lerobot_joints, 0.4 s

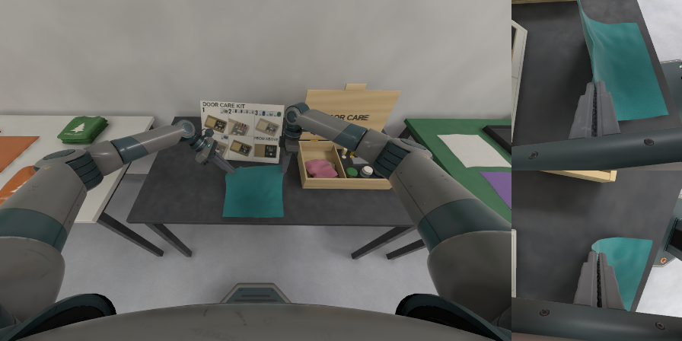R joints 66 24 -76 75 80 -92 -40, 638 -125 128, -21 9 -97, -98 1 21, 2. L joints 64 35 -83 74 114 -62 114, 636 110 122, -16 -64 -75, -99 6 16, 3. Torso joints 852. Base. Head 0 52. Camera 133 1 770, 61 0 -79, 0 -100 0
{"right_j1.pos": 65.7, "right_j2.pos": 23.6, "right_j3.pos": -75.9, "right_j4.pos": 74.8, "right_j5.pos": 80.0, "right_j6.pos": -91.6, "right_j7.pos": -40.3, "right_grip.pos": 2, "left_j1.pos": 64.1, "left_j2.pos": 35.3, "left_j3.pos": -83.4, "left_j4.pos": 74.3, "left_j5.pos": 113.8, "left_j6.pos": -62.2, "left_j7.pos": 114.4, "left_grip.pos": 2, "t1.pos": 851.8, "forward.pos": 0.0, "left.pos": 0.0, "turn_left.pos": 0.0, "pan.pos": 0.0, "tilt.pos": 51.9}

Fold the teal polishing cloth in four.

{"right_j1.pos": 67.0, "right_j2.pos": 20.5, "right_j3.pos": -75.6, "right_j4.pos": 66.5, "right_j5.pos": 79.6, "right_j6.pos": -91.3, "right_j7.pos": -45.4, "right_grip.pos": 2, "left_j1.pos": 64.7, "left_j2.pos": 31.6, "left_j3.pos": -82.3, "left_j4.pos": 66.2, "left_j5.pos": 114.8, "left_j6.pos": -65.2, "left_j7.pos": 110.7, "left_grip.pos": 3, "t1.pos": 851.8, "forward.pos": -0.1, "left.pos": 0.0, "turn_left.pos": 0.0, "pan.pos": 0.0, "tilt.pos": 51.9}
